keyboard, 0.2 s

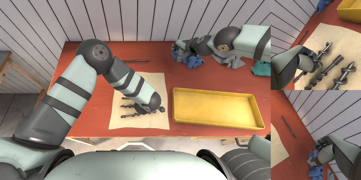R 199 484 453, -4 99 13, -26 -14 96, 42, tips 13 12 104, 18 67 105, 3 67 105, -10 67 102. L 44 649 279, 0 100 0, -1 0 -100, 3, tips 13 -29 103, 17 -45 104, 3 -45 103, -10 -47 101. Base. Head 0 62. Camera 1514, 0 88 47, 100 0 0

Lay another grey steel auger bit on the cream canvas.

L> x1 thumb 0 7 2 index 1 -8 3 ring 0 -3 1
